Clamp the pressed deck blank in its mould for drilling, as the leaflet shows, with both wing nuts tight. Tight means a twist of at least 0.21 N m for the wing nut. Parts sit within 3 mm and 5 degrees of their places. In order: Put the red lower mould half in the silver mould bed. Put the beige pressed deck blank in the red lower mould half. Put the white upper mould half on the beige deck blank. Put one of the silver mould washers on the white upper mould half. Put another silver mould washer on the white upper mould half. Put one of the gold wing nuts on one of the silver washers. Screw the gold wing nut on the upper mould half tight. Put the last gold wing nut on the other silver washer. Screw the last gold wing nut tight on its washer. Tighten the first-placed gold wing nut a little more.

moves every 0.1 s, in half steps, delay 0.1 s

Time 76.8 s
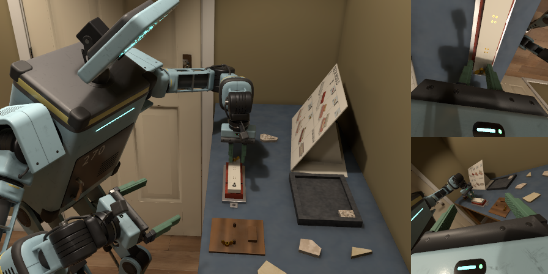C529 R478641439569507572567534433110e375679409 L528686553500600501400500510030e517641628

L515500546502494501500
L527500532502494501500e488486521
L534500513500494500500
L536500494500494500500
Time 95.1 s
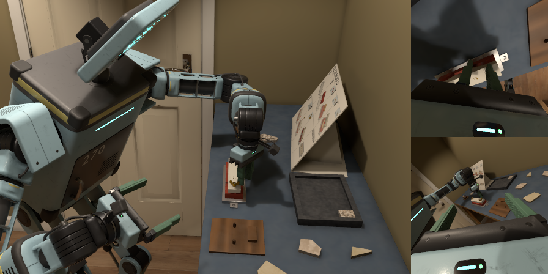C529 R478641439569507572567534433110e375679409 L532687522497600500433498426030e527639599

L468500483498484499500
L457498498498486499500
L457498514500486500500
L460498528502486501500
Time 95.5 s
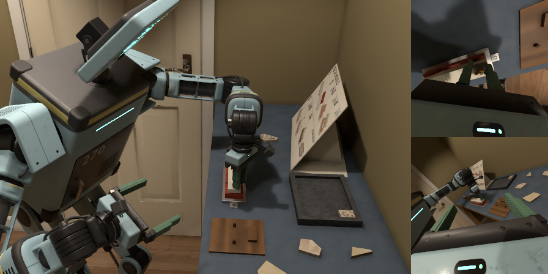C529 R478641439569507572567534433110e375679409 L527687519498600500442499419030e528640596

L473500537501486503500
L493500540499486502500
L512502535500486500500
L527502525502486501500
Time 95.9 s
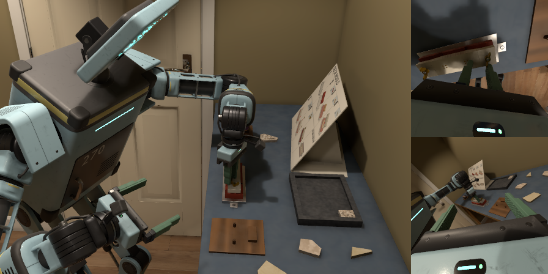C529 R477641439569507572567534433110e375679409 L521687525498600499451498413030e527641602

L535502512502486501500e499490509
L540500496500484500500
L536500482501484498500
L529500471501486498500
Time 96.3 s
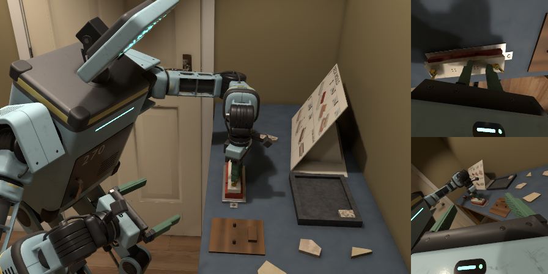C529 R477641439569507572567534433110e375679409 L527687528497600500460499408030e526639605

L512502465501486498500
L493502465500486500500
L475502471500486500500
L461502479498486499500
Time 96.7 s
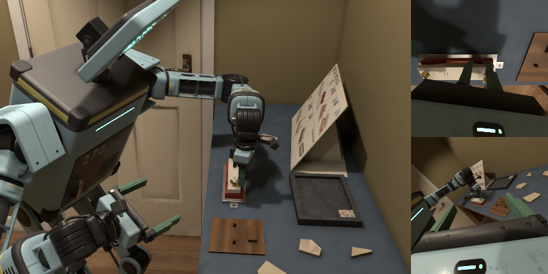C529 R478641439569507572567534433110e375679409 L530687522497600501471500404029e527640598

L462502489498488499500
L475502495
hold
hold
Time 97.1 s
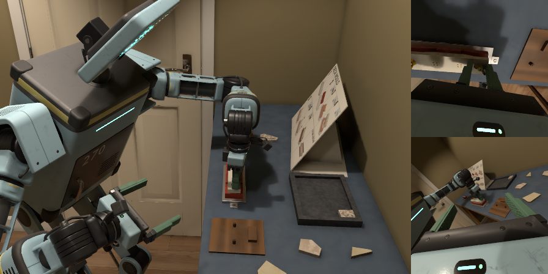C529 R478641439569507572567534433110e375679409 L525687519499600500479499402030e528640596

hold
L495500501501502503480
hold
hold
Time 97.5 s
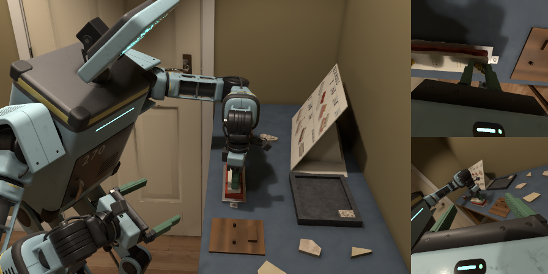C529 R478641439569507572567534433110e375679409 L525687519498600500479500402019e528641596

L495500501
hold
L496500502500502500497
L497502501500520500500
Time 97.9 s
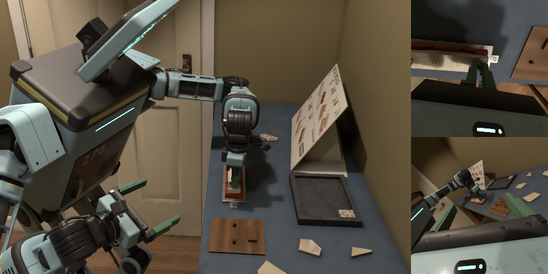C529 R478641439569507572567534433110e375679409 L524687519498600500479499402012e527641596

L496502500499554497500
L496504500499578497500
L496504500498588499496
L496502500500590500508
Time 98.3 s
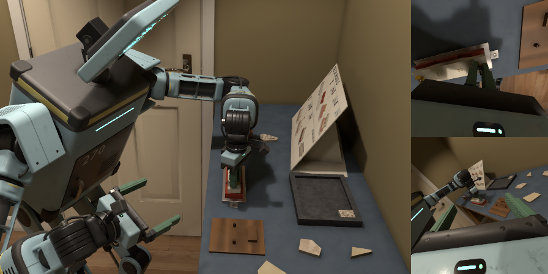C529 R478641439569507572567534433110e375679409 L524687519499600499449499414011e528640596

L496502500500590500500
L497502501500590500500e501492498
L497502501499590502500
L497502501499592502500
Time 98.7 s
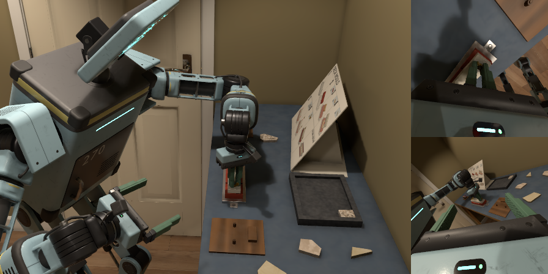C529 R478641439569507572567534433110e375679409 L524687519500600499408499462012e528640596

L497502501500590500500
L497502501500590500500
L497502501500590500500
L497502501499590502500
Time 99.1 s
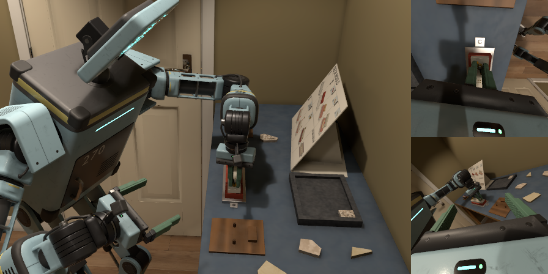C529 R478641439569507572567534433110e375679409 L524687519499600499406500534012e528639596

L497502501499590502500e501492503
L497502501500570500506
L497502501500536500500
hold
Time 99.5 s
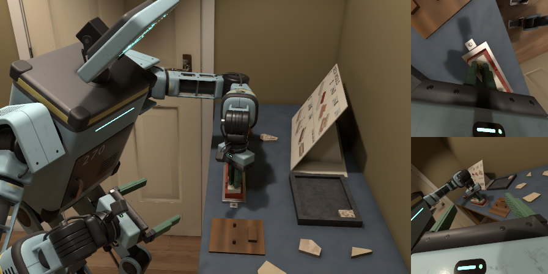C529 R478641439569507572567534433110e375679409 L524687519499600499436500577013e528638596

hold
hold
hold
L497502501500504500510
L497502501500502500509
